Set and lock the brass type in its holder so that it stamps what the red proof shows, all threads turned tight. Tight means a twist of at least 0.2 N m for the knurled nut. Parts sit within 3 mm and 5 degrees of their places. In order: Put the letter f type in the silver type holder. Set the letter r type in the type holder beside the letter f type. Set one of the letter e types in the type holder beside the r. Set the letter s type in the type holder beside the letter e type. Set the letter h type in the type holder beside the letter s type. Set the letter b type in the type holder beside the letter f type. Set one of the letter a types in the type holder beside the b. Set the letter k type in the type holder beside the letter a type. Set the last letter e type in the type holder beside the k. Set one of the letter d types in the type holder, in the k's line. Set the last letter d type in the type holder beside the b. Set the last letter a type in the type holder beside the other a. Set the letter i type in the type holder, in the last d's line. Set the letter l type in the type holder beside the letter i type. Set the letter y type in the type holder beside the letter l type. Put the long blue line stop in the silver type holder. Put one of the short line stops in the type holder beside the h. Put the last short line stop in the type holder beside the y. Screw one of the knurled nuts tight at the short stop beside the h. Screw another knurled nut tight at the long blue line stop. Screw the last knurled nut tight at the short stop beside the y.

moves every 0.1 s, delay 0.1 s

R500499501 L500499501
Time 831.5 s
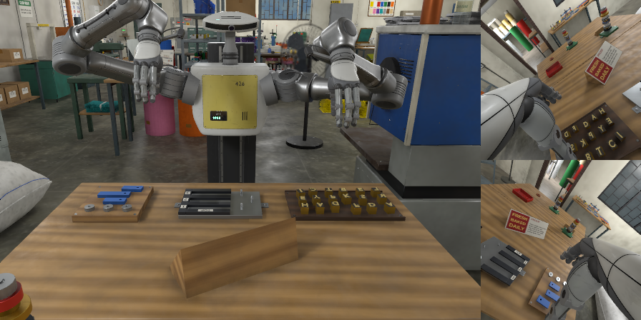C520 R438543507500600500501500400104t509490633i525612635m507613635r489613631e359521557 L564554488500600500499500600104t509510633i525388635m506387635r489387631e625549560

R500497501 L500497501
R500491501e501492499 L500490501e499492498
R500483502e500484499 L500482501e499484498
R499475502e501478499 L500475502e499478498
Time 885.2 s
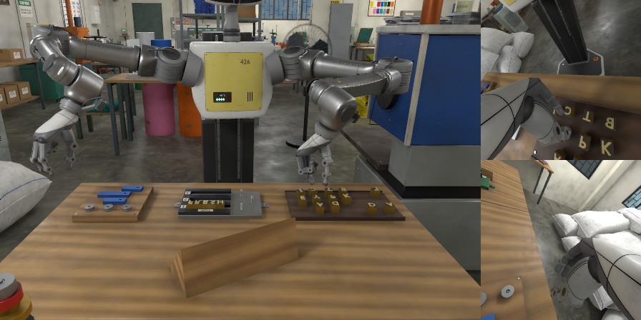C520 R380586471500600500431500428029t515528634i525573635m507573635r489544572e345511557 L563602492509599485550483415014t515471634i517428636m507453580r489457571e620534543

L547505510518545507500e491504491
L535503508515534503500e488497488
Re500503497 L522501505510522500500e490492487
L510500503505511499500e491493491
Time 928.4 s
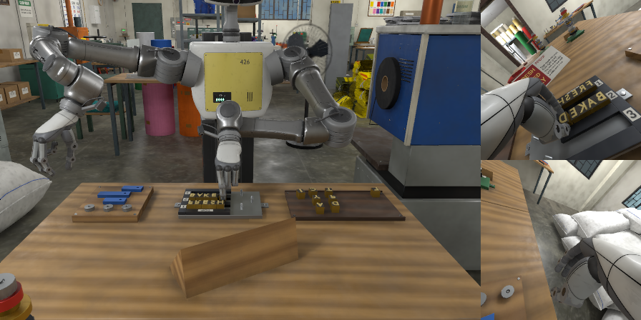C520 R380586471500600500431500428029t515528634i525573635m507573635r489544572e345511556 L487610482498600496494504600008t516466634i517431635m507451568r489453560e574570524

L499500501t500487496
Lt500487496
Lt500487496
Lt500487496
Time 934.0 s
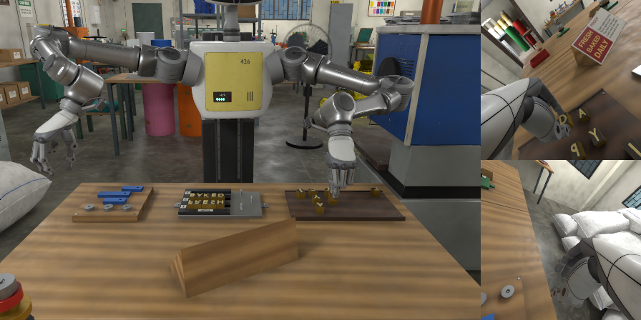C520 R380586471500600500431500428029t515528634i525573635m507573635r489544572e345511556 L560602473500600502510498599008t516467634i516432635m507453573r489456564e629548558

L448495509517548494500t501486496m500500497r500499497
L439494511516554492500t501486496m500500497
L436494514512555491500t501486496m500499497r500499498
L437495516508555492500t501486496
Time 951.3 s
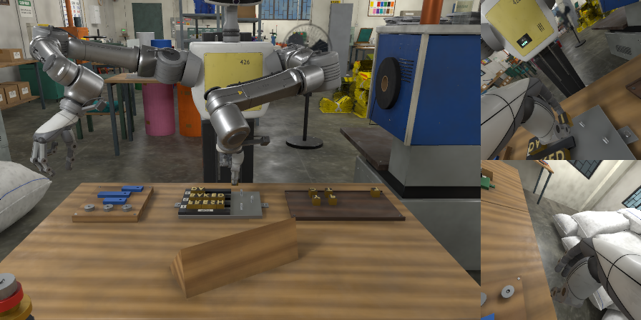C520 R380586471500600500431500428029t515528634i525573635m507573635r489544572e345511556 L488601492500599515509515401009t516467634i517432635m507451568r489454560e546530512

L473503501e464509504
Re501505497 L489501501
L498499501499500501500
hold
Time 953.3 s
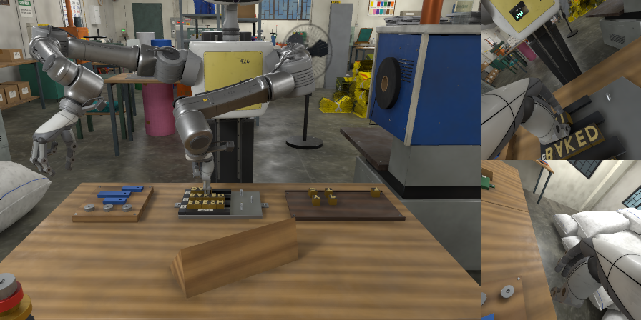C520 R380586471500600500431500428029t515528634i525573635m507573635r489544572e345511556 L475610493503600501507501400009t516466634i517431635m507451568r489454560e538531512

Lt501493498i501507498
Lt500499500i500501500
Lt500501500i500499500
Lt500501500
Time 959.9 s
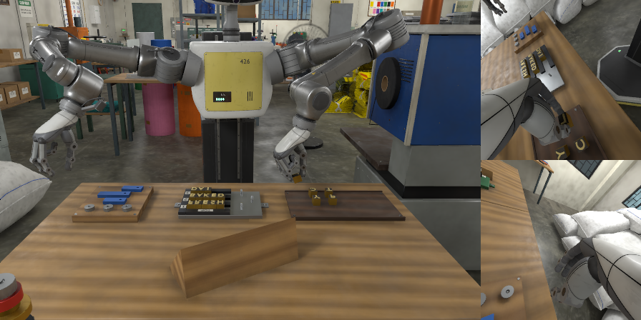C520 R380586471500600500431500428029t515528634i525573635m507573635r489544572e345511556 L533599495532594510591466525009t516467634i517432635m507452567r489453560e605500535

L450501500495460509500e485510486
L451502501494461510500
L449503501490460510500
L447504501487458511500
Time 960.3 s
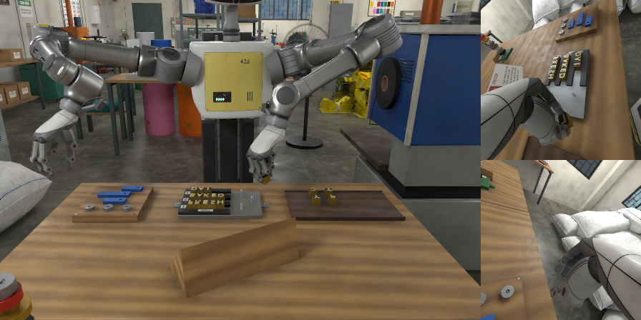C520 R380586471500600500431500428029t515528634i525573635m507573635r489544572e345511557 L511601494513598515564480574009t516467634i517432635m507452567r489453560e600509528

L441504502482454510500
L436503503478451509500e426560464
L445501504480459507500e420544471
L463501504485473503500
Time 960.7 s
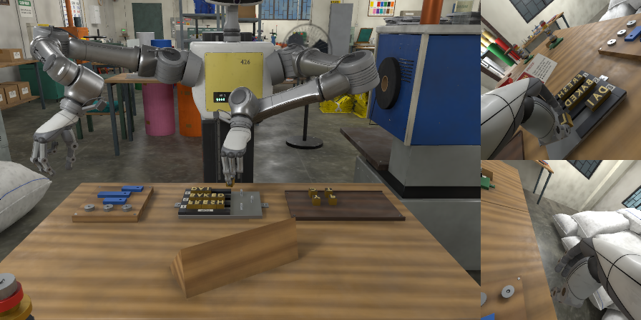C520 R380586471500600500431500428029t515528634i525573635m507573635r489544572e345512557 L487602493499600492506508599009t516467634i517432635m507452567r489453560e576532516

L483500503491486501500
L495500502
hold
hold
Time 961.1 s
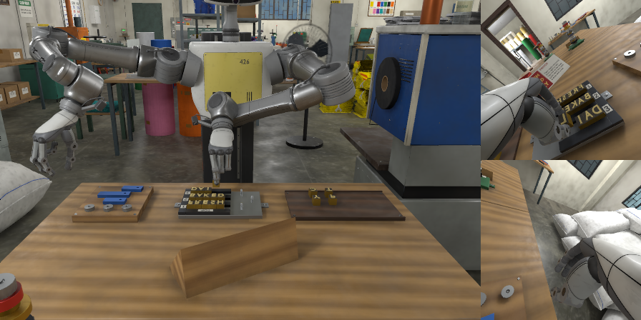C520 R380586471500600500431500428029t515528634i525573635m507573635r489544572e345511556 L482602494499599484493516599009t516467634i517432635m507452567r489453560e567536514

L500499501
hold
L501502501
L502510501
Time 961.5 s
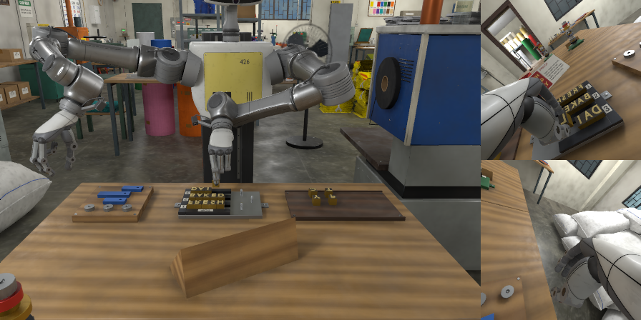C520 R380586471500600500431500428029t515528634i525573635m507573635r489544572e345511557 L482603493499599484494516599009t516467634i517432635m507452567r489453560e566536514

L503514501500500501500
L502511501
L500506501
L500503503
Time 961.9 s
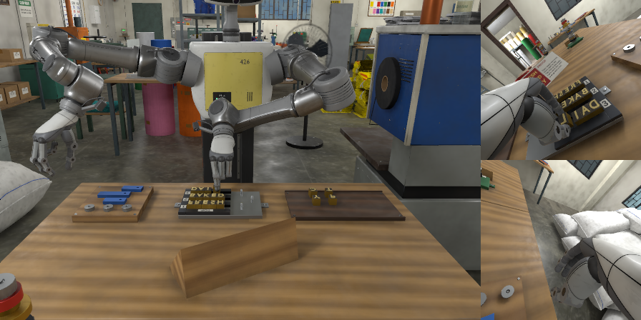C520 R380586471500600500431500428029t515528634i525573635m507573635r489544572e345511556 L482608493499599484494516599009t516467634i517432635m507452567r489453560e567540514

L500501503501500500500
L500501501505500500500
L500501498508500500500e503496500
L499502497509500500500
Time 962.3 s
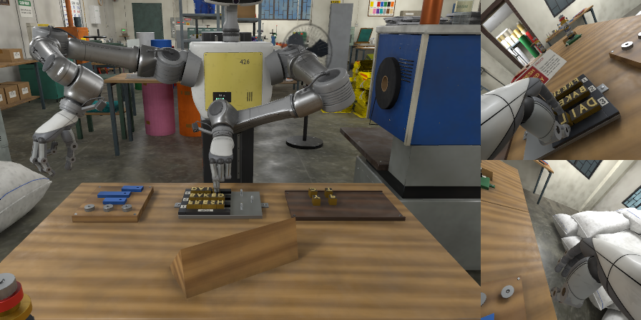C520 R380586471500600500431500428029t515528634i525573635m507573635r489544572e345511556 L482609493499600490494509599009t516467634i517432635m507452567r489453560e567540514

L498501498508500500500
L497501500
L498500500
hold
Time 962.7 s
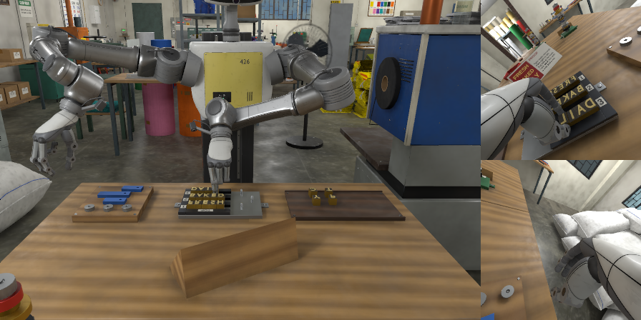C520 R380586471500600500431500428029t515528634i525573635m507573635r489544572e345511556 L481610493499600498494502600009t516467634i517432635m507452567r489453560e567539514

L500500501500500501500
hold
L500500501500500500500
hold
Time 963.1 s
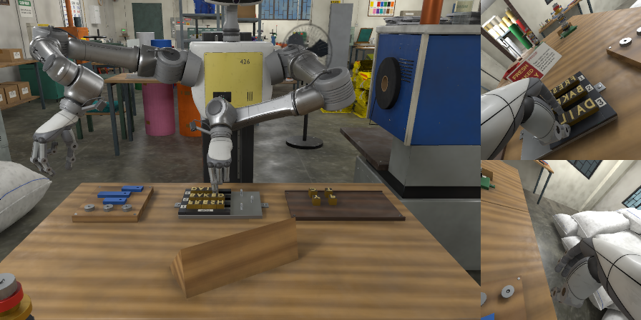C520 R380586471500600500431500428029t515528634i525573635m507573635r489544572e345511556 L481610493498600498494502600009t516467634i517432635m507452567r489453560e567539514

hold
Lt501492498i501508498
Lt500499500i500501500
Lt500501500i500499500
hold
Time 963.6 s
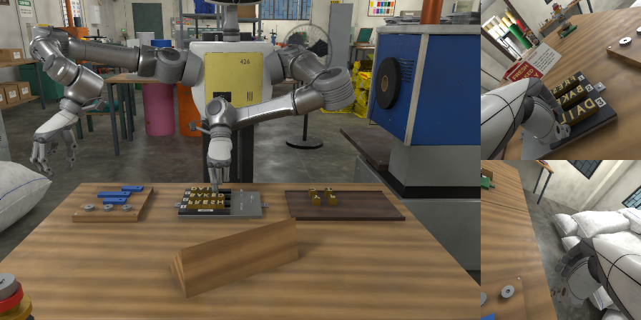C520 R380586471500600500431500428029t515528634i525573635m507573635r489544572e345511556 L481610493499600498494502600010t516468634i516431636m507452567r489453560e567539514

L501497501t500501500
L501493501t500501500i500499500
L503486501t500501500e502487499
L506480501
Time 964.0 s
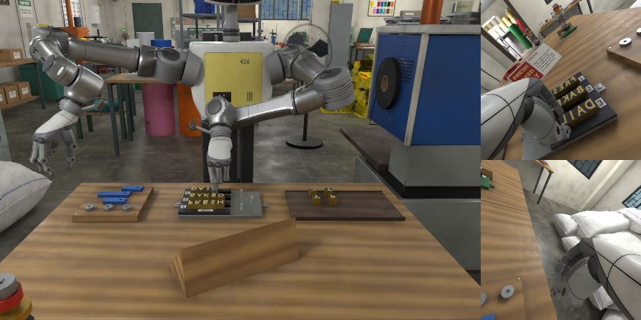C520 R380586471500600500431500428029t515528634i525573635m507573635r489544572e345511556 L481608493499600498494502600013t515469634i516430636m507452567r489453560e567537514

L513483499i500499500m500500502r500501503
L523491497m500501507r500502506
L544495494m500501505r500503507
L564494491t500501500m500501508r500502506e560487519
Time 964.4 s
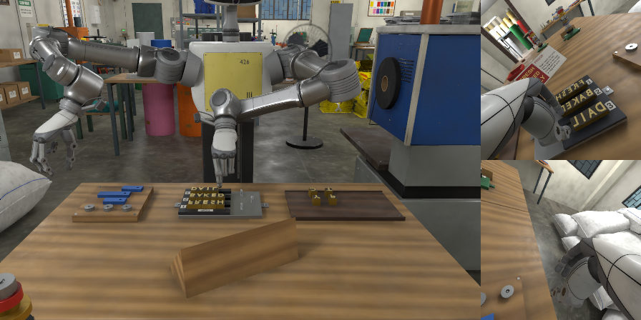C520 R380586471501600500431500428029t515528634i525573635m507573635r489544572e345511556 L491602491499600498494502600013t515470634i516428636m507453573r489456566e578533516

L574494490500500499500r500501505e567486527
L575496490m500500505e566487533
L574500490e563489538
L574503490m499500502e558492543
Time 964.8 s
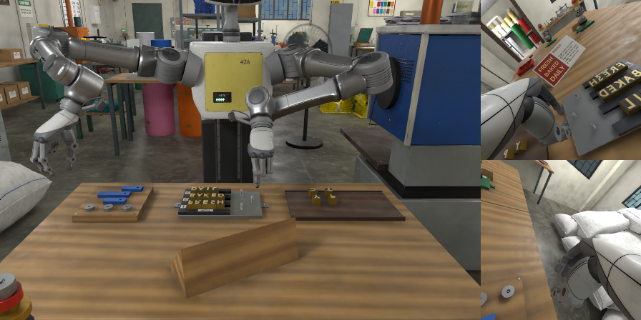C520 R380586471500600500431500428029t515528634i525573635m507573635r489544572e345511557 L523601487499600498494502600014t515471634i516428636m507453579r489457571e607527531

L572506490500500499500e551495544
L568507491e542495542
L550505493e526496530
L531502496e515495518
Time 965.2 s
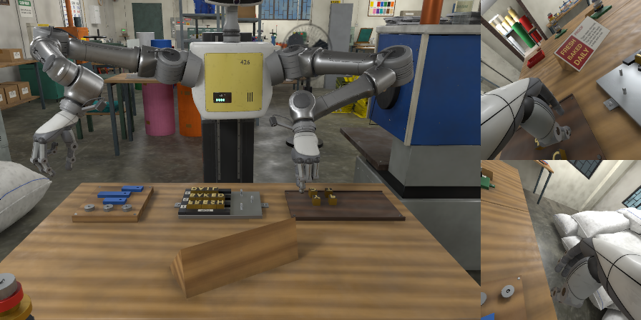C520 R380586471500600500431500428029t515528634i525573635m507573635r489544572e345511557 L548603483500600498494502600013t515470634i517428636m506453580r489457571e624525548

L515502499e506499508
Le501501502
hold
hold
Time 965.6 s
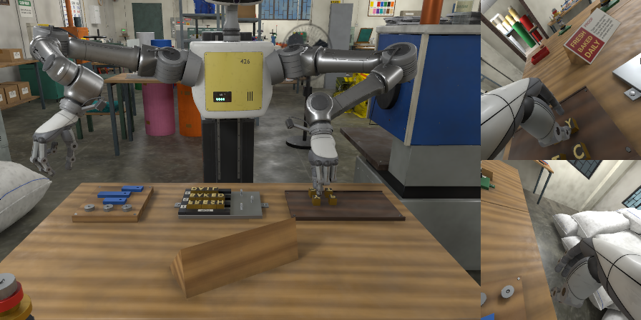C520 R380586471500600500431500428029t515528634i525573635m507573635r489544572e345511557 L554604483500600498494502600013t515470634i517428636m506453580r489457571e626525551

L500505501500499500500
L501512501500498500500
L501514501
L501513501
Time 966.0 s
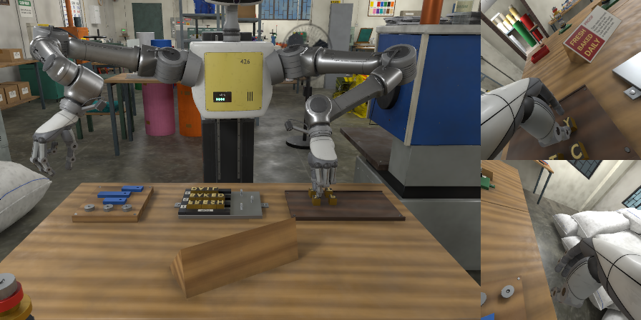C520 R380586471500600500431500428029t515528634i525573635m507573635r489544572e345511557 L554608483500600498492502600013t515470634i517428636m506453580r489457571e626528550

L501509501499500500500
L501505501
hold
hold
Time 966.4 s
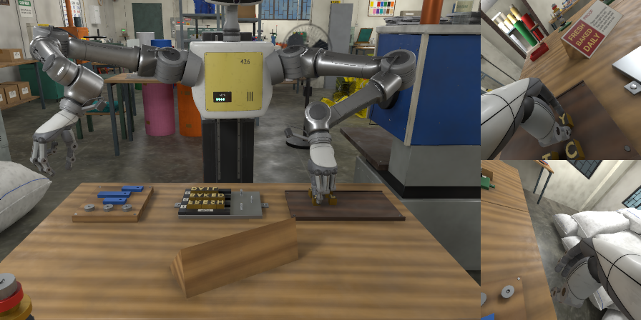C520 R380586471500600500431500428029t515528634i525573635m507573635r489544572e345511557 L554611483500600498492502600013t515471634i517428636m506453580r489457571e626530550

L500499501
hold
Lt500499500i500502500
Lt501496500i500506500
hold
Lt500496501i500506500
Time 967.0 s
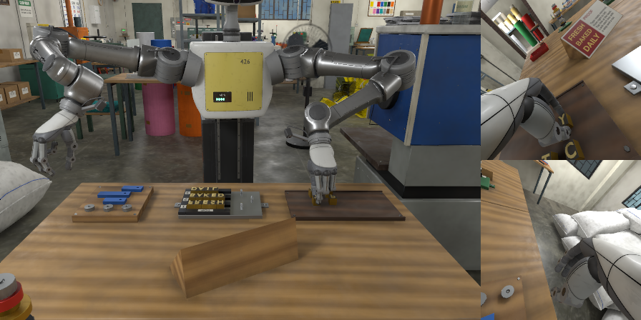C520 R380586471500600500431500428029t515528634i525573635m507573635r489544572e345511557 L554611483500600498492502600010t515469634i517431636m506453580r489457571e626530550

Lt500496499i501506498
Lt501490497i502510496m500500497r500500497
L501499501t501485495i502514495
L501495501t501485496m501500496r500500497
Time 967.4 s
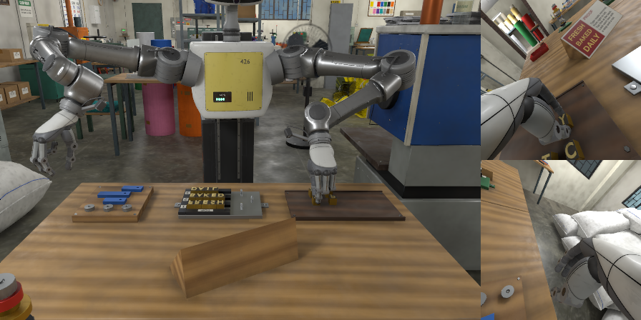C520 R380586471500600500431500428029t515528634i525573635m507573635r489544572e345511557 L554611483500600498492502600009t515468634i517433635m506453578r489456569e626530550

L500489501t501485496i502514496m500500497r500500497
L498480502t501486496m500500497r500500497
L496474502t501486496m500500497r500500497e497481498
L490480501t501485496m500500497r500499497
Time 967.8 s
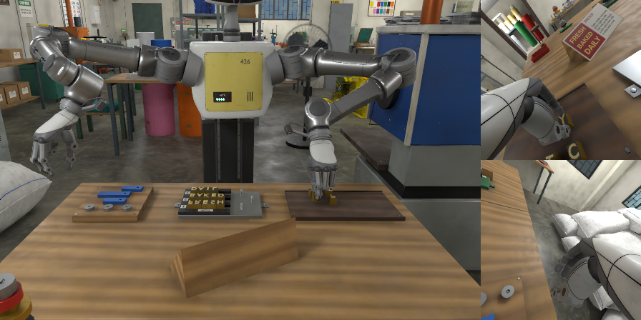C520 R380586471500600500431500428029t515528634i525573635m507573635r489544572e345511557 L553604483500600497492503600009t515468634i517433636m507453574r489456565e626525550

L480489502499500500500t501486496m500500497r500499497
L460494503497500500500t501486496m500500497r500499497
L442493505496500500500t501486496m500500497e461508460
L432494508496501500500t501486496m500499497r500499498e453509455
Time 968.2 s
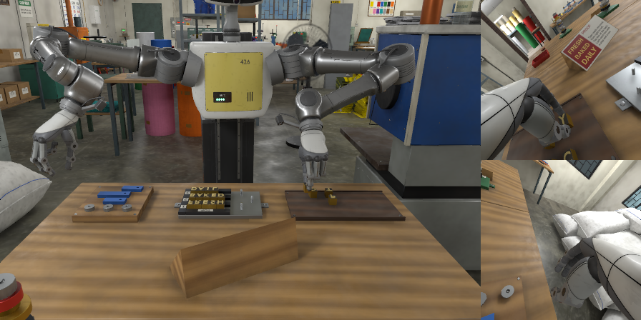C520 R380586471500600500431500428029t515528634i525573635m507573635r489544572e345511556 L541601483500600495492505600009t515468634i517433636m507453570r489455562e616526539

L431496510496501499500t501486496r500498499e446513457
L433500514496500500500t501486496m500499499e442517460
L435501517496500500500t501486496e440517466
L437504519496501500500t501486496e437517471
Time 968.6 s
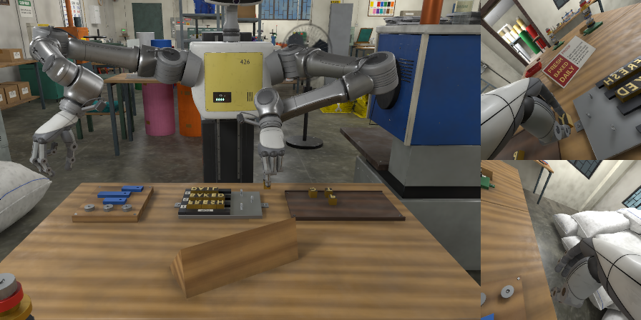C520 R380586471500600500431500428029t515528634i525573635m507573635r489544572e345512557 L511600487501599489492511599009t515468634i517433636m507452568r489453560e593532522

L441506519496501500500t501486496e438516477
L457506515497501500500t501486496
L474502510498500501500t501485496
L489501506499500501500t501485496
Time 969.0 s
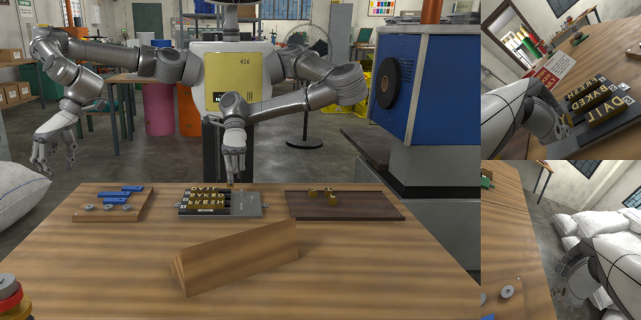C520 R380586471500600500431500428029t515528634i525573635m507573635r489544572e345511556 L489602493501599484493516598009t515468634i517433636m507452568r489453560e573538515

Lt501486496
Lt502486496
Lt502485496
L501500501t502485496
